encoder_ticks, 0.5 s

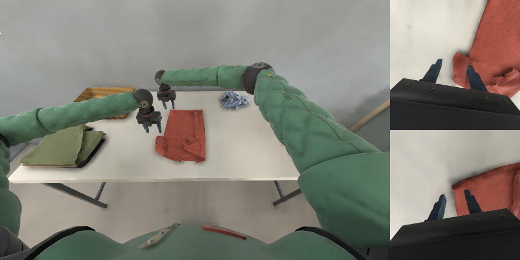R joints 87 4 -103 69 90 -79 66, 856 180 853, 0 -5 -100, 0 -100 5, 45. L joints 68 56 -80 124 75 -90 67, 622 233 877, 0 0 -100, 0 -100 0, 60. Torso joints 666. Base. Head 0 48. Camera 144 5 1422, 66 0 -75, 0 -100 0
3041,2091,880,2837,3076,1148,2797,45,2825,2690,1143,3459,2903,1022,2806,60,666,0,0,2048,2049,2593

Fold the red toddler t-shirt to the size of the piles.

3030,2097,875,2844,3066,1156,2800,38,2796,2690,1136,3452,2884,1060,2777,42,666,0,0,2048,2049,2592
